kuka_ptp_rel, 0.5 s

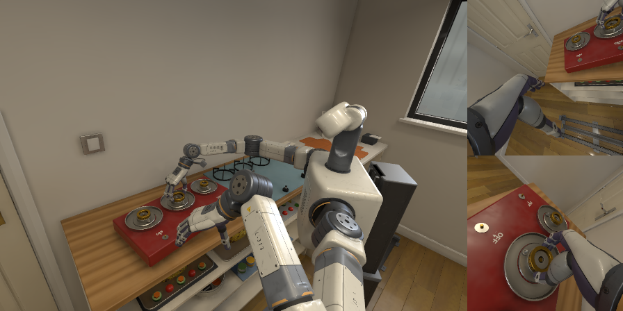R joints 84 29 -84 66 102 -58 -31, 676 -100 107, -1 -1 -100, 45 89 -1, 57, tips 15 11 124, 24 83 125, 7 82 125, -10 43 56, -22 42 51. L joints 105 82 -69 135 87 -92 53, 399 301 292, 0 0 -100, -100 0 0, 96, tips 15 12 123, 21 -106 124, 4 -106 125, -13 -107 122, -28 -104 102. Torso joints 690. Base. Camera 255 729 754, 18 -89 -42, -97 -22 6

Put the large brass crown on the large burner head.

R: PTP_REL {A1 0.03, A2 0.06, A3 0.06, A4 0.08, A5 -0.03, A6 -0.06, A7 0.05}
R: GRIP(64.1)
R: SET_thumb({thumb_x -1.4, thumb_y -21.3, thumb_z 1.2})
R: SET_index({index_x 1.3, index_y 12.4, index_z 0.2})
R: SET_middle({middle_x -0.1, middle_y 12.1, middle_z 1.7})
